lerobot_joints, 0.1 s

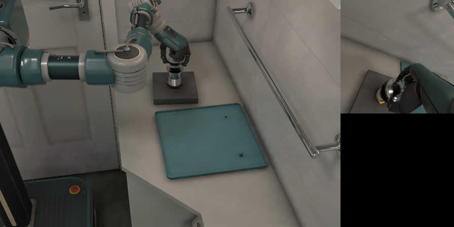R joints 89 13 -90 94 53 -97 100, 570 71 129, -1 1 -100, 93 -36 -1, 35, tips 15 12 124, 15 80 125, 6 45 63, -10 42 57, -22 41 51. Torso joints 630. Base. Camera 378 -1001 879, 12 73 -67, 99 -15 1
{"j1.pos": 89.4, "j2.pos": 12.5, "j3.pos": -90.0, "j4.pos": 93.8, "j5.pos": 53.4, "j6.pos": -97.0, "j7.pos": 100.3, "grip.pos": 36, "thumb_x.pos": 15.2, "thumb_y.pos": 12.2, "thumb_z.pos": 124.0, "index_x.pos": 14.8, "index_y.pos": 79.5, "index_z.pos": 125.2, "middle_x.pos": 6.2, "middle_y.pos": 44.5, "middle_z.pos": 63.3, "ring_x.pos": -10.2, "ring_y.pos": 42.1, "ring_z.pos": 56.8, "little_x.pos": -21.7, "little_y.pos": 41.3, "little_z.pos": 51.4, "t1.pos": 629.7, "forward.pos": 0.0, "left.pos": 0.0, "turn_left.pos": 0.0}

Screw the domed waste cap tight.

{"j1.pos": 87.5, "j2.pos": 4.0, "j3.pos": -87.5, "j4.pos": 82.1, "j5.pos": 55.8, "j6.pos": -112.5, "j7.pos": 119.2, "grip.pos": 21, "thumb_x.pos": 16.4, "thumb_y.pos": 19.2, "thumb_z.pos": 124.0, "index_x.pos": 15.7, "index_y.pos": 69.1, "index_z.pos": 124.2, "middle_x.pos": 6.1, "middle_y.pos": 44.5, "middle_z.pos": 63.1, "ring_x.pos": -10.3, "ring_y.pos": 42.8, "ring_z.pos": 56.1, "little_x.pos": -21.4, "little_y.pos": 41.2, "little_z.pos": 51.2, "t1.pos": 629.7, "forward.pos": 0.1, "left.pos": 0.1, "turn_left.pos": 0.0}
